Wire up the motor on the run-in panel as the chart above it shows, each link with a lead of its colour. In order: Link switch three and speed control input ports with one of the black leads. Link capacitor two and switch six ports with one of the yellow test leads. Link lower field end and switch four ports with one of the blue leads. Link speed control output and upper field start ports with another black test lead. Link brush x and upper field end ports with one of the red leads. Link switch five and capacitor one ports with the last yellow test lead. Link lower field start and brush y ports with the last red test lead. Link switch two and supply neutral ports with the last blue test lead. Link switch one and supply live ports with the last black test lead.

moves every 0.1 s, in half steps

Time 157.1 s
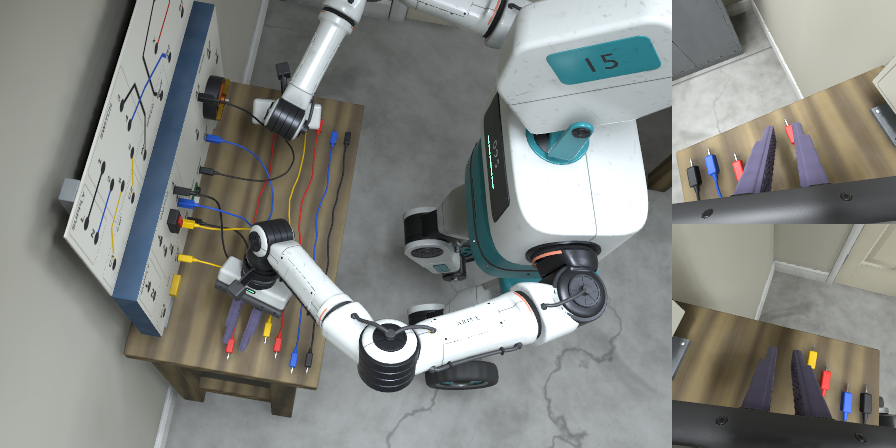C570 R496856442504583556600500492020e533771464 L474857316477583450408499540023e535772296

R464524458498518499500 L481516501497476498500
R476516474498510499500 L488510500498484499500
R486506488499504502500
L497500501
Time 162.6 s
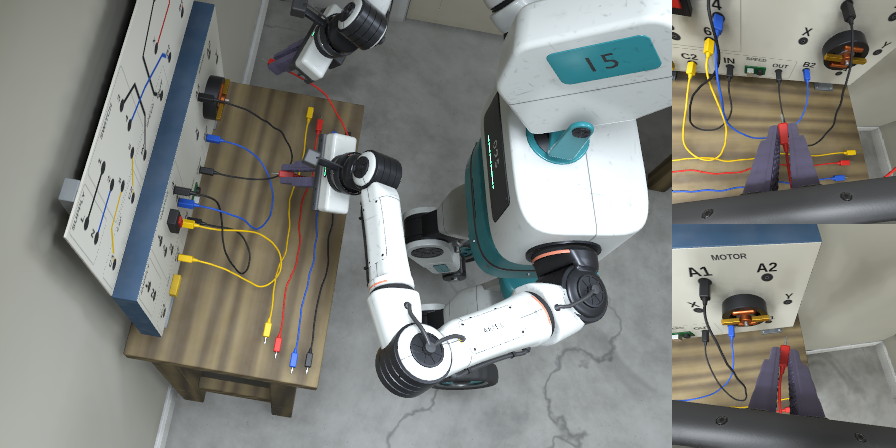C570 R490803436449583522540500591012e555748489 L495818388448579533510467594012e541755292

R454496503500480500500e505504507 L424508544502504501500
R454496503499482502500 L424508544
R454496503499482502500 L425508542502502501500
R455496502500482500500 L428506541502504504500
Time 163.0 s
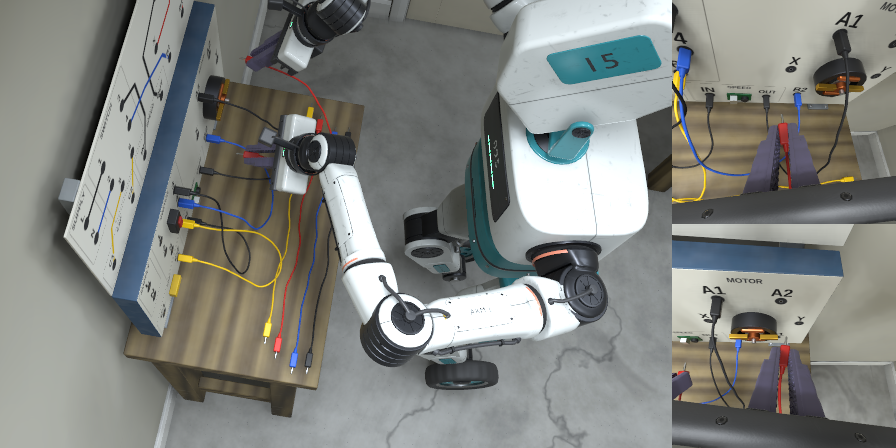C570 R479802437446583515527500596012e555750491 L478820398449579535512466593012e536759303

R460496502500482500500 L434506538
R469498501501486503500 L451506529502502501500
R480498502501492503500 L467504518
L483500509
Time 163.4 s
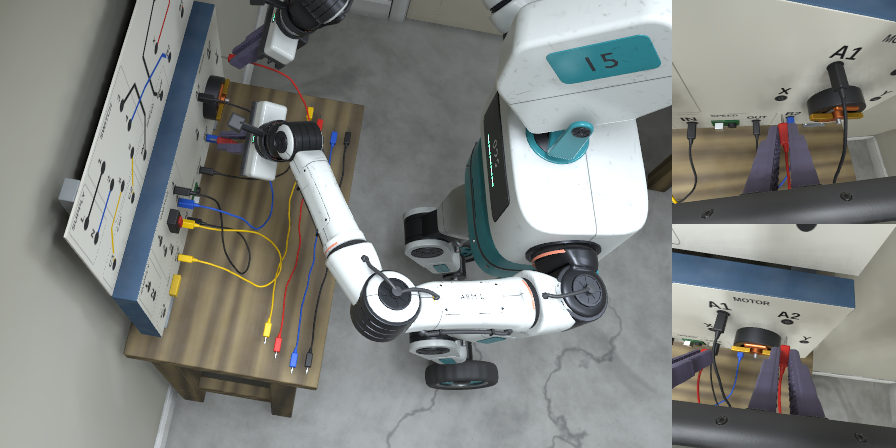C570 R472802437445583509516500599012e554752491 L467821405449578537515466593012e533763312

R498498499
hold
hold
hold
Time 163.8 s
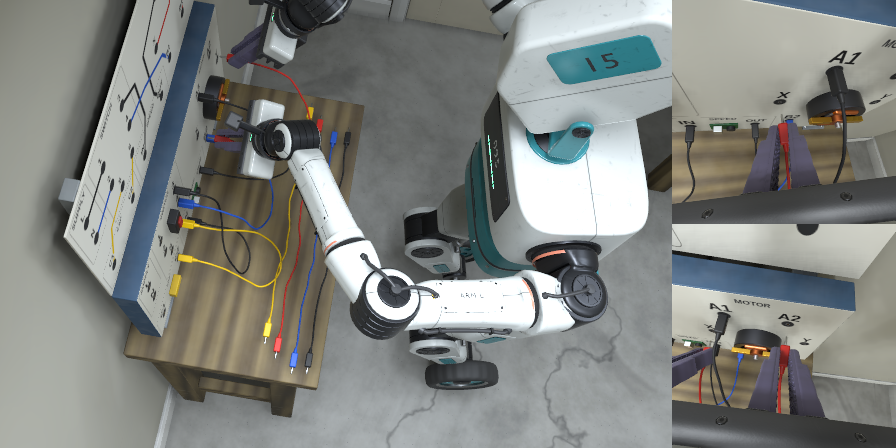C570 R472801437444583509516500599012e554752491 L466821405449578537515466593012e533763313

hold
hold
hold
R490500501 L490500501
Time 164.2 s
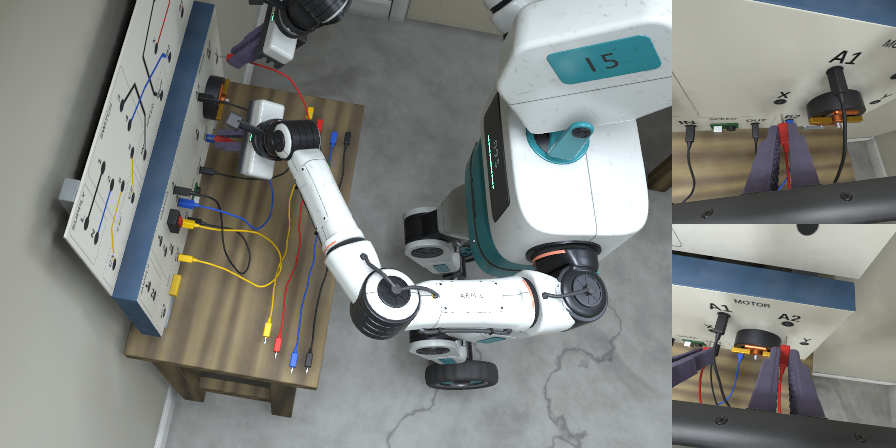C570 R472801437444583509516500599012e554752491 L466821405449578537515466593012e533763313

R480500502 L481500501499500502500
R479502504500498500500 L478500501
R482500503 L480500502
R482500503499500502500 L481500505
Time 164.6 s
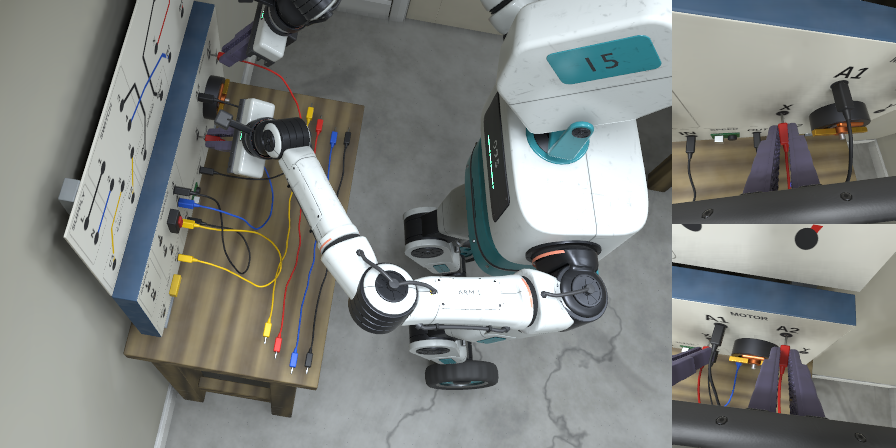C570 R467801438444583509516500599012e553752490 L461821406449578537515466593012e533764315

R480500502 L481500505
R479500504 L478500501501498503500
R475500504501500503500 L474500501
R471500506 L468500503501498505500
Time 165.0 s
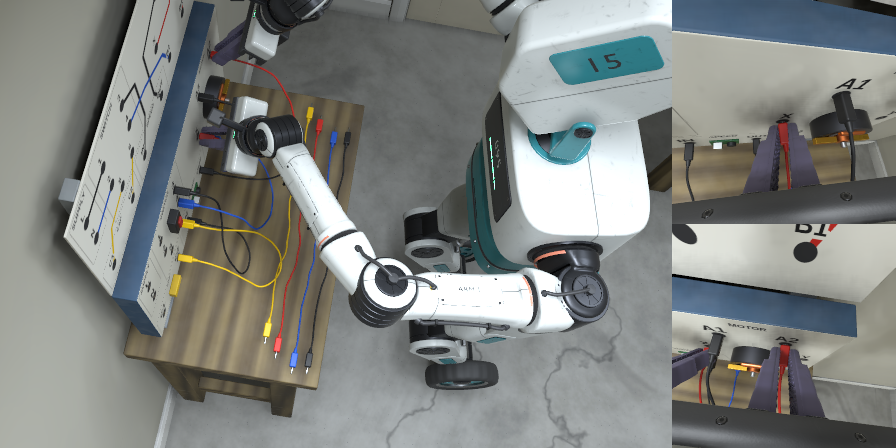C570 R464801438445583509516500599012e551753488 L459821406449578537515466593012e532765318

R466500506501500505500 L463500504
R467502504 L467500502
hold
hold
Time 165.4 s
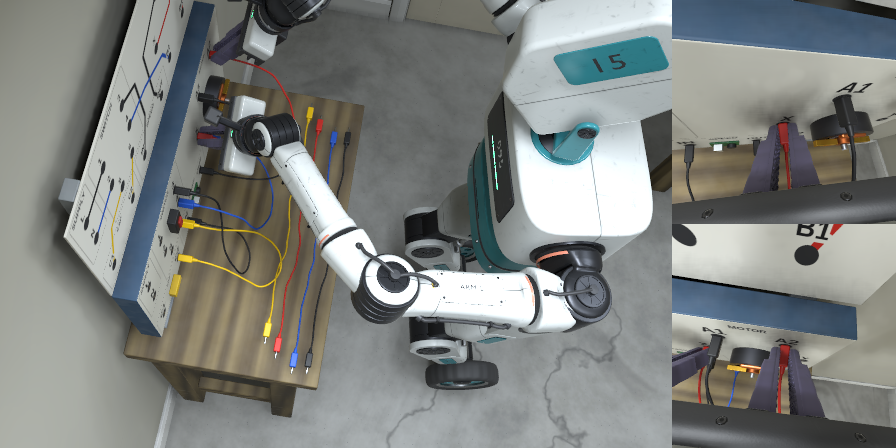C570 R464801438445583509516499599012e550753487 L458821406449578536515466593012e532766319

R480500502499500506500 L481500501
R493500500 L492500498502498504500
R501500498498500503500 L500500496
R505500499 L505500496
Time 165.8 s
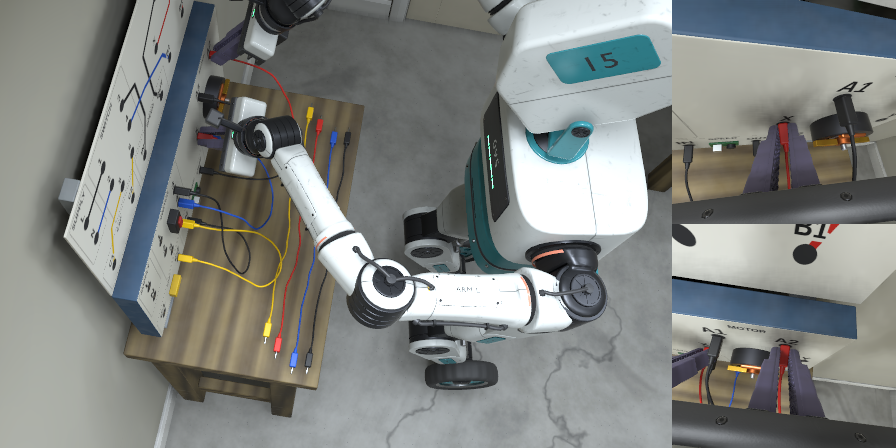C570 R464801438444583509516500599012e551753488 L458821406448577537515465593012e532765317

R505500499 L506500494
L506500494498500499500
hold
hold
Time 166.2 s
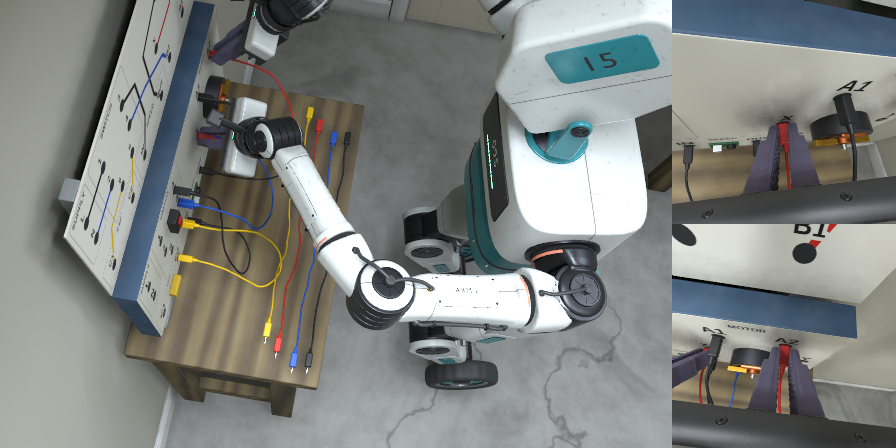C570 R464801438444582509516501599012e552753489 L458821406448577537516465593012e532765317

R504500498501500498510 L503500495499498497510
R501500498 L500500496499498497508
R500500500 L501500498498500499500
R502500501
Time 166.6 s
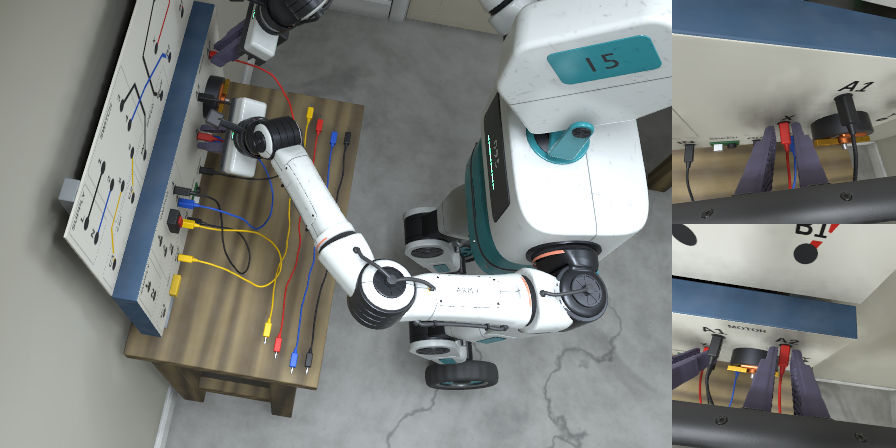C570 R464801438444582509516500599022e551753488 L458821406449577537515466593020e532765317

R504500500 L503500499
R504498500 L505500499
R508494498 L509494496
R513488498 L513488494
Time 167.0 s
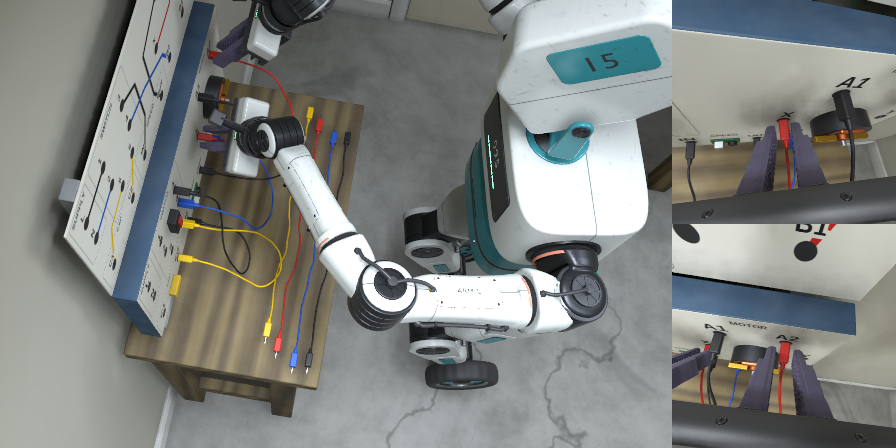C570 R466801438444582509516500599022e552753489 L460820406449577537515466593020e533765316

R523476497500502500500 L518478489
R534468494500504500500 L523468484
R546470492500510500500e515474502 L532464477500494500500
R557480494500518500500 L542464467498488499500
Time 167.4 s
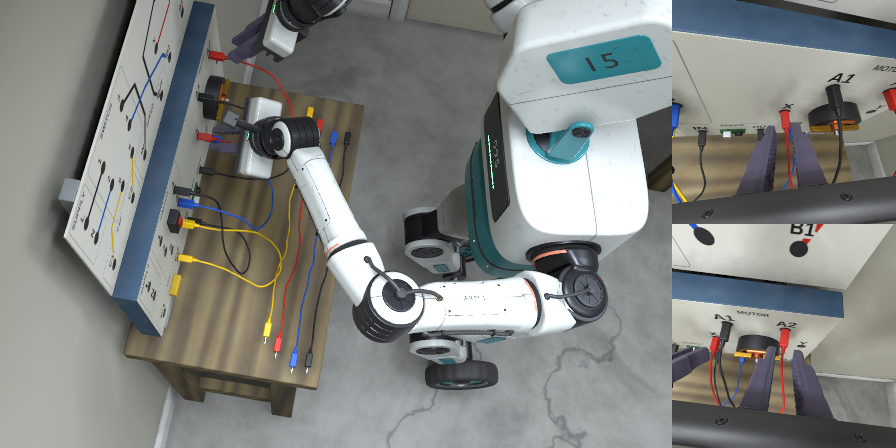C570 R474794437444582512521500598022e554749490 L466813401447577535512466593020e534760311

R563498499502526501500 L558472455496480495500
R565516508503532499500 L570482443494474494500
R565526515503534499500 L577488436492468493500e527450469
R564532517502536501500 L581492432492466493500
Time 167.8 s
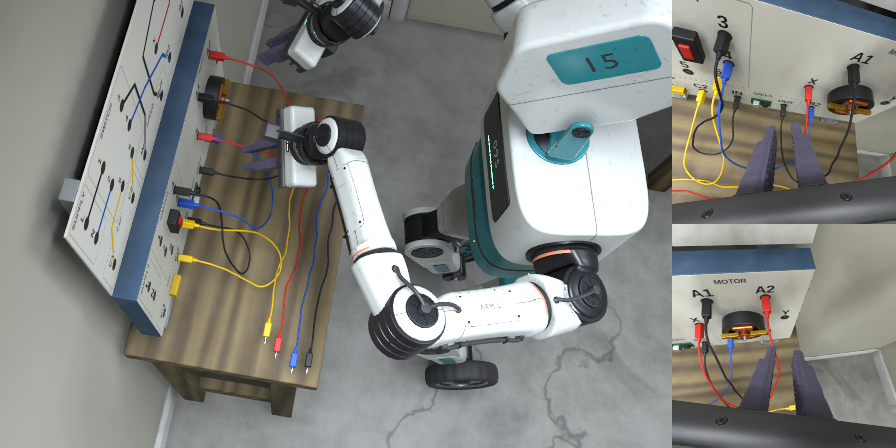C570 R488798439448581526544499590022e556746489 L482809388444580520491470595020e539750303

R564532517502536501500 L583492433492464493500
R564532517502536501500 L581492432492464493500
R564532517503536499500e494490487 L581492432492464493500
R564534517503536499500e498478480 L581494432492464493500
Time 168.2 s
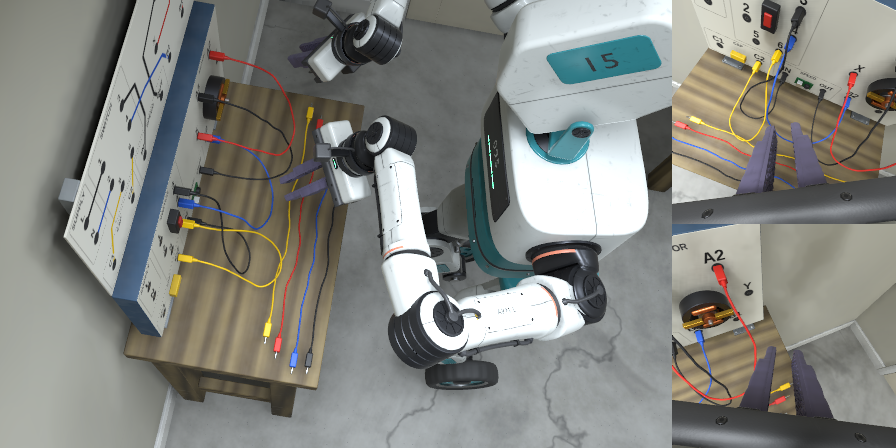C570 R503805443457580541567498574022e555745487 L500807373444583501465475590020e545742299

R558538515502536501500e497476477 L571502430491464492500
R552546514500534500500e494478474 L556514431492464491500
R539556513500534500500e488484470 L529538431493464492500
R528568512502534501500e474504469 L503558430492464493500
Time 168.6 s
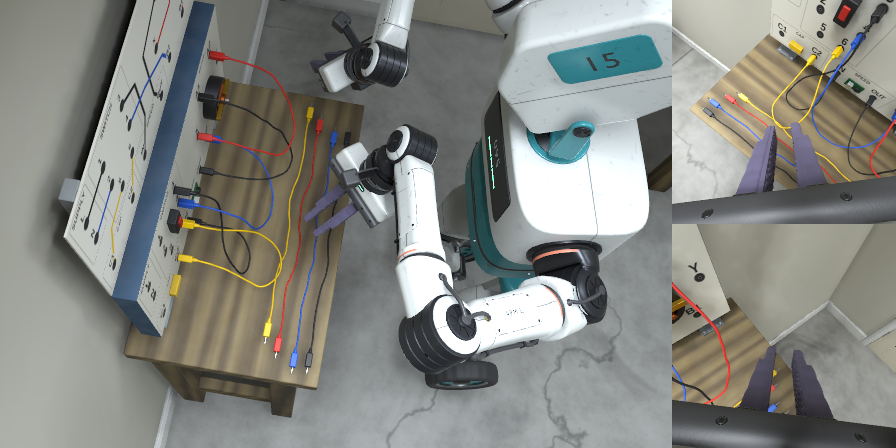C570 R513816446468579552584499554022e553740481 L509812358450585482441482579020e547738297

R519576511503532499500e464524470 L487572430492464493500
R516578512501532498500 L480576431492464493500
R515578511500532500500 L477578431492464493500
R515580511501532503500 L477578431492464493500e480536502
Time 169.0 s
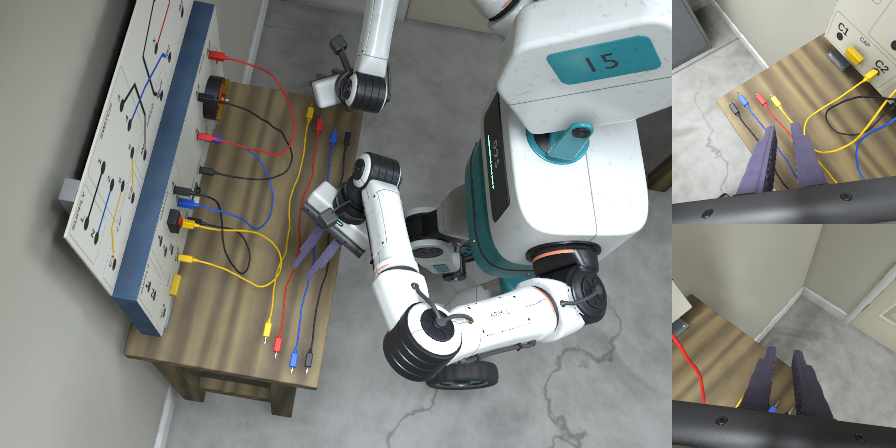C570 R517834448482578559595498531022e545747475 L505829342462586465420489560020e543746296

R515580511501532503500 L477578431491464495500
R511578509502532501500 L476578433493464496500
R497570505502532501500e472556481 L471576442494466494500
R480562498502532501500e474554478 L464572454494466494500
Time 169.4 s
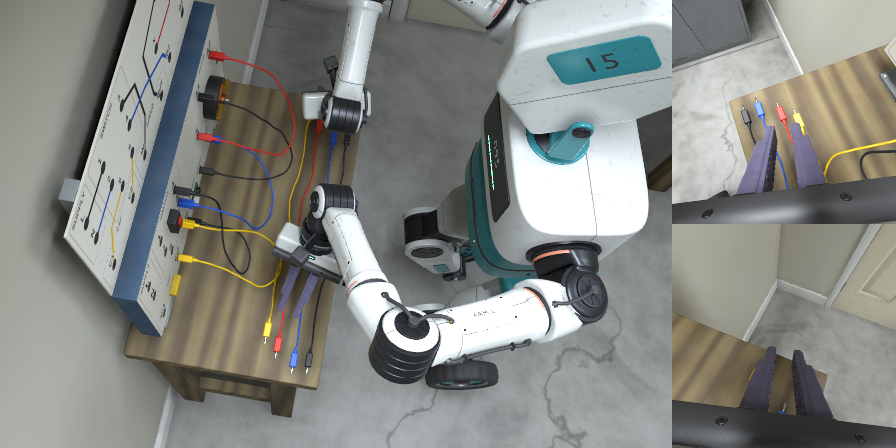C570 R517850450497577564600499506022e538759470 L499846328478585452407496536020e539756297

R459550490500532500500 L459568471493468496500
R444538486499528502500 L456560484493472496500
R451526485501522503500 L463544492497480498500
R467516490501514503500 L474528497497486501500
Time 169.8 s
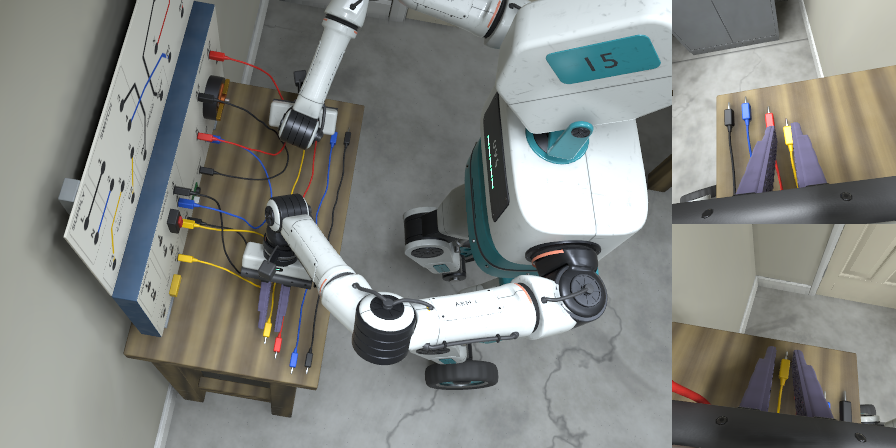C570 R507858447510576564599499486022e533768462 L490858325491583445401500517020e534767305

R482506494 L488512500
L496502502500500500500
hold
hold
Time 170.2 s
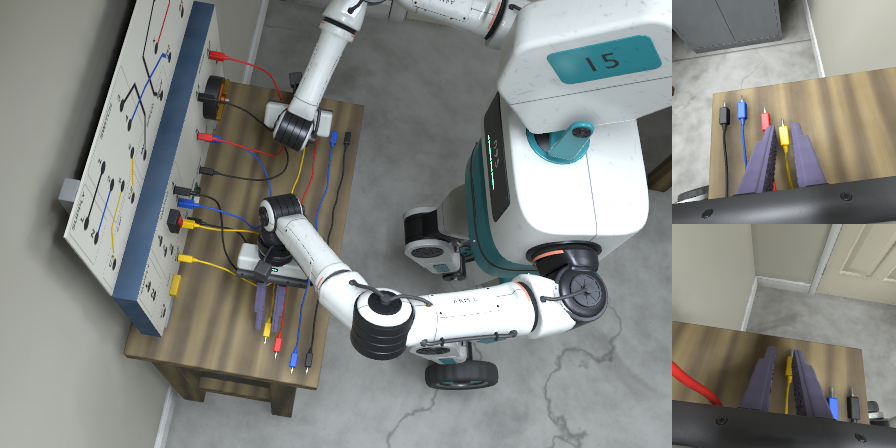C570 R506859447510577563599500485022e532769460 L489859325492583445401500515020e533769307

hold
hold
R500510500500504500500
R500518500500506500500
R500520500
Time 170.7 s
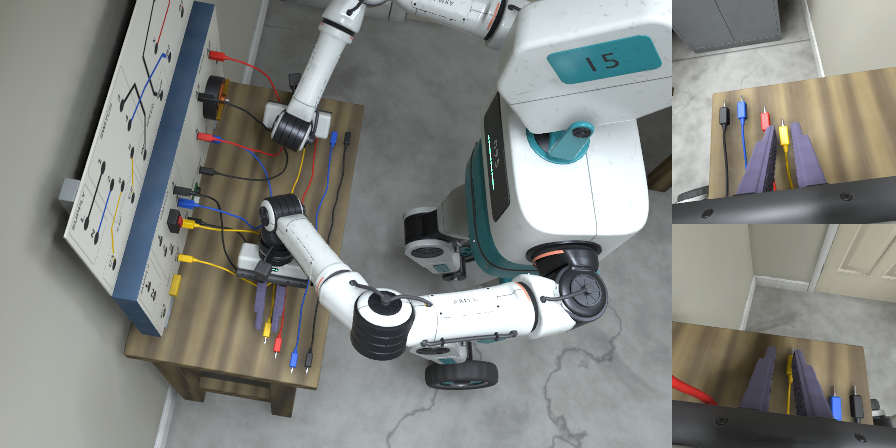C570 R506861447511577563598500483022e532771460 L489859325491583445401500516020e533769307

R500516500
R497508501
R495508501
R490508501
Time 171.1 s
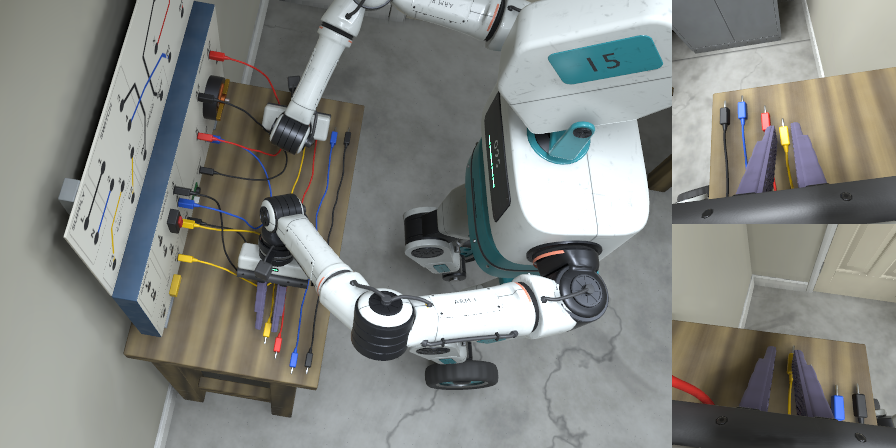C570 R506862447512576564598500482023e532772459 L490859325491583445401500516020e533769307

R484506500 L499502497
R486496501
R496486500
R506482497501500505500
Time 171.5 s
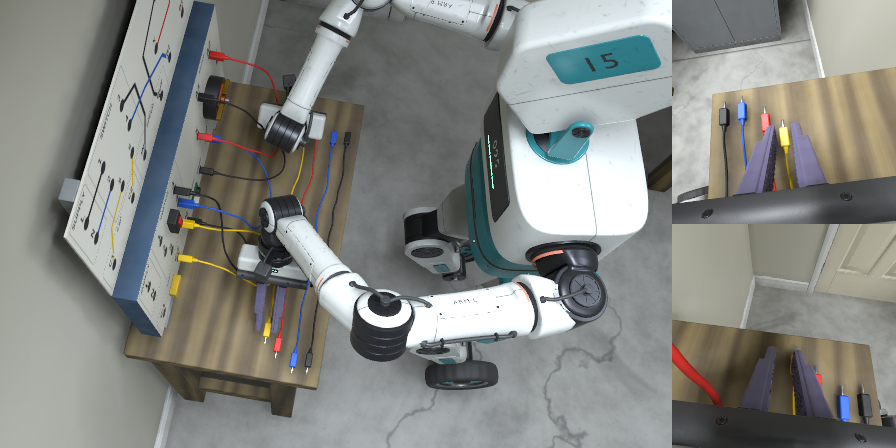C570 R504861447512577563598500482022e532771459 L489859325491583445401500516020e533769306

R515486495501500510500 L501498503
R517492494500500512500
R516494496501500510500
R509496496501500505500
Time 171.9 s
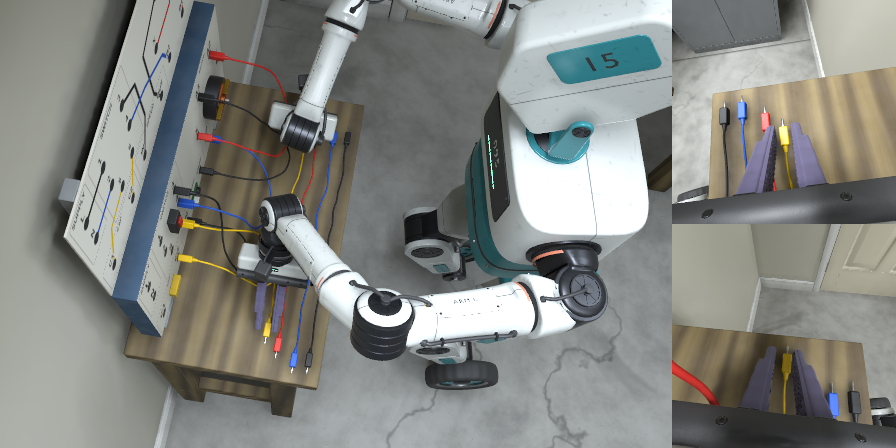C570 R507858446505577564598508483022e533768461 L489859325491583445401500516020e533769307

hold
hold
R500500500500500500500
hold
R501506498500498500500 L498508499
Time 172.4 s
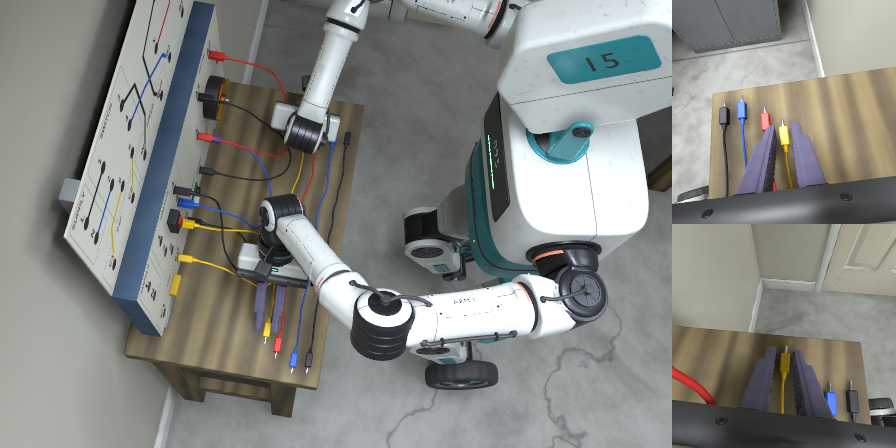C570 R508858446505577564598509483022e533768460 L490859325491583445401500516020e533769307

R501516498 L499516497
R501524498500496500500 L499522497
R498524499 L501524498
R500520500500498500500 L500520500
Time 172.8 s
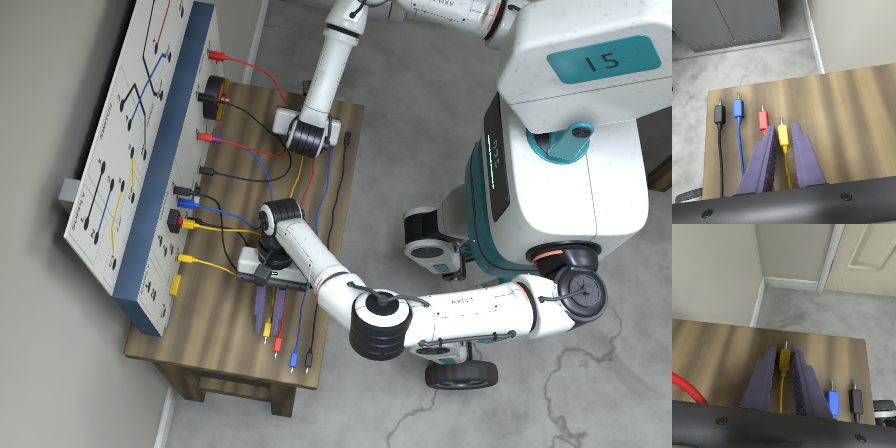C570 R508863445503577564598509485022e532771460 L489864324491583445401500516020e532772307

R500514500 L500514500
hold
hold
R500500500500500500478 L500500500500500500480
hold
